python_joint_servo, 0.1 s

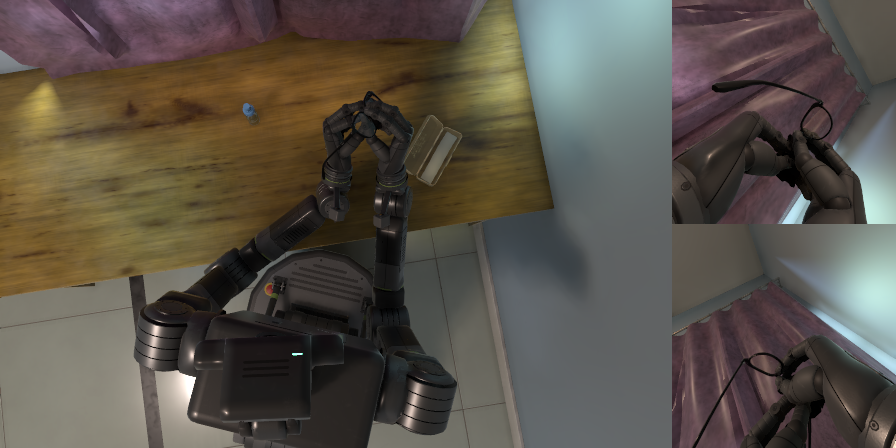R joints 12 -8 -13 106 153 -23 -85, 484 -23 402, 43 79 43, 44 -60 67, 0, tips 15 43 122, 22 56 124, 6 57 125, -10 43 56, -22 42 51. L joints 19 -1 -40 98 60 42 6, 498 -24 369, 67 -59 45, -33 -78 -53, 0, tips 12 -36 126, 25 -48 125, 7 -51 128, -10 -43 56, -22 -42 51. Torso joints 312. Base. Camera 186 -44 1313, 9 3 -100, 23 -97 -1
right.servo_j([0.209, -0.133, -0.232, 1.849, 2.674, -0.395, -1.492])
right.gripper.move(0.000)
right.move_thumb(0.015, 0.043, 0.122)
right.move_index(0.022, 0.056, 0.124)
right.move_middle(0.006, 0.057, 0.125)
right.move_ring(-0.010, 0.043, 0.056)
right.move_little(-0.022, 0.042, 0.051)
left.servo_j([0.328, -0.009, -0.699, 1.710, 1.048, 0.726, 0.098])
left.gripper.move(0.000)
left.move_thumb(0.012, -0.036, 0.126)
left.move_index(0.025, -0.048, 0.125)
left.move_middle(0.007, -0.051, 0.128)
left.move_ring(-0.010, -0.043, 0.056)
left.move_little(-0.022, -0.042, 0.051)
torso.move(0.312)
base.move(0.000, 0.000, 0.000)

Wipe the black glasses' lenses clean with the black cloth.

right.servo_j([0.209, -0.133, -0.233, 1.849, 2.674, -0.394, -1.491])
right.move_thumb(0.017, 0.057, 0.116)
right.move_index(0.022, 0.048, 0.122)
right.move_middle(0.006, 0.049, 0.121)
right.move_ring(-0.011, 0.042, 0.056)
left.servo_j([0.340, 0.007, -0.689, 1.718, 1.065, 0.727, 0.135])
left.move_thumb(0.015, -0.054, 0.121)
left.move_index(0.021, -0.041, 0.123)
left.move_middle(0.005, -0.041, 0.123)
